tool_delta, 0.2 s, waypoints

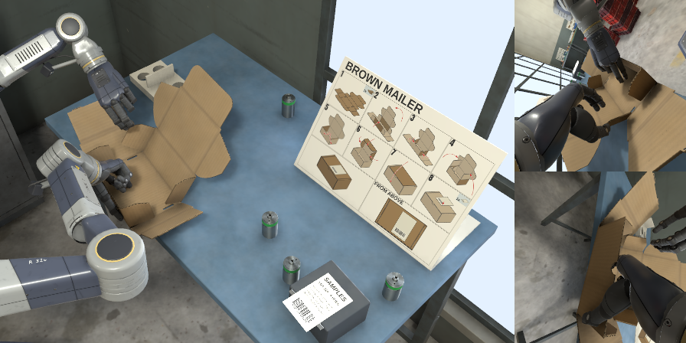R -317 1031 833, 47 87 -16, -10 23 97, 96, tips 17 -10 122, 23 100 126, 6 106 125, -10 40 66, -21 39 60. L -325 947 1021, 36 93 5, -37 10 92, 34, tips 14 -23 124, 24 -72 125, 7 -71 125, -10 -40 66, -21 -39 59. Base. Camera 1864, 0 75 67, 100 0 0

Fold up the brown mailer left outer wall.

R505498509504500496488t496503500i506490502r500500500l500500500 L492503518495507503501t500500500m500499500r500500500l501500499 B500500500
